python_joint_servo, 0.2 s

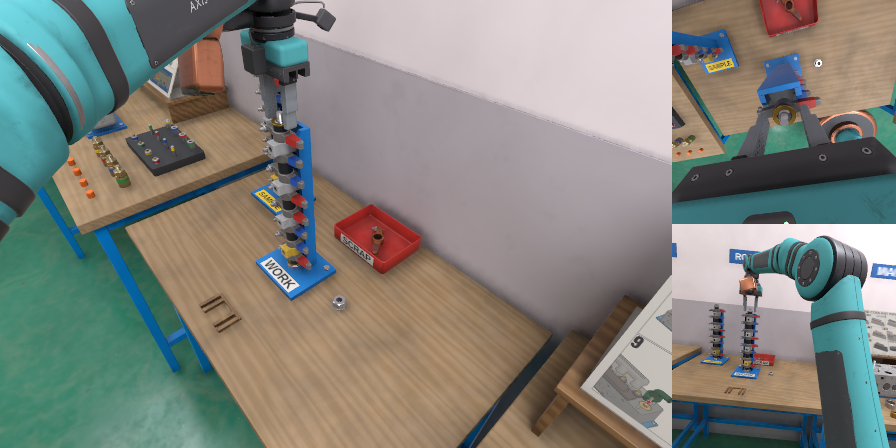R joints -37 16 67 0 97 -149, 660 449 367, 0 0 -100, 11 -99 0, 44. Base. Camera 406 -83 633, 43 63 -65, 82 -57 0
arm.servo_j([-0.642, 0.279, 1.162, 0.002, 1.698, -2.608])
arm.gripper.move(0.044)
base.move(0.000, 0.000, 0.000)

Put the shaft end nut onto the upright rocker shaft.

arm.servo_j([-0.642, 0.288, 1.109, 0.002, 1.741, -2.608])
